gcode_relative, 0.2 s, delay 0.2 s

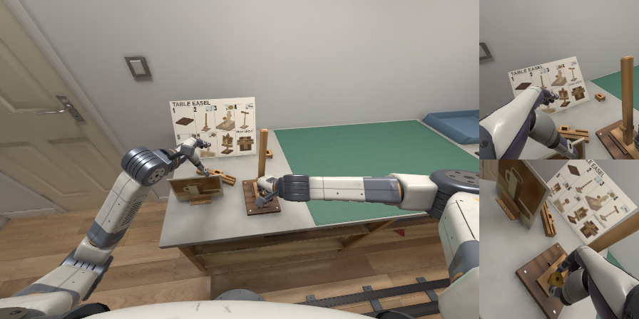R 465 -87 63, 0 -1 -100, 88 47 0, 15, tips 15 24 124, 15 64 126, 7 45 64, -10 42 56, -22 41 51. L 519 125 225, 27 -48 -84, -96 -10 -25, 96, tips 15 12 123, 21 -106 124, 4 -106 125, -13 -107 122, -28 -104 102. Base. Camera 130 2 628, 69 1 -72, 2 -100 0

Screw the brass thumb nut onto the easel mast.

T1 G91 G1 X1.1 Y1.0 Z-4.9 A0.3 B0.0 C0.0 S0.0
